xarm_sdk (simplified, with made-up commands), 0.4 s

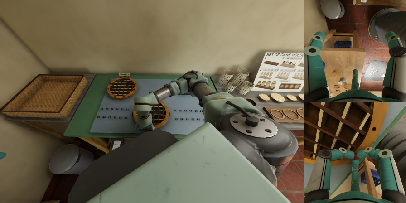R 335 -133 39, 0 0 -100, -85 53 0, 8, tips 0 -11 131, 11 6 132, -10 6 132. L 358 402 316, 0 0 -100, 0 -100 0, 142, tips 0 82 147, 71 -41 147, -71 -41 147. Base. Head -30 53. Camera 88 -36 645, 52 -31 -80, -51 -86 0
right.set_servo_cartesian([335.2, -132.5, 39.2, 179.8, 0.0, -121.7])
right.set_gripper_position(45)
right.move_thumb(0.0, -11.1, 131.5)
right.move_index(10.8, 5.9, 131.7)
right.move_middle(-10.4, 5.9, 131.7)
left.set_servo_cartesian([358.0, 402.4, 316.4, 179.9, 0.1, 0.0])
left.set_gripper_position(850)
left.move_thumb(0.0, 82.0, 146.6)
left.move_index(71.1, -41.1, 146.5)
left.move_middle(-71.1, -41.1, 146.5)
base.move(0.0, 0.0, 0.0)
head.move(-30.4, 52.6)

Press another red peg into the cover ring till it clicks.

right.set_servo_cartesian([336.3, -134.1, 44.9, 179.8, 0.0, -121.8])
right.set_gripper_position(91)
right.move_thumb(0.0, -16.3, 131.5)
right.move_index(14.2, 8.2, 131.4)
right.move_middle(-13.8, 8.2, 131.4)
left.set_servo_cartesian([358.6, 402.4, 316.3, 180.0, 0.0, 0.0])
base.move(0.2, 0.0, 0.0)
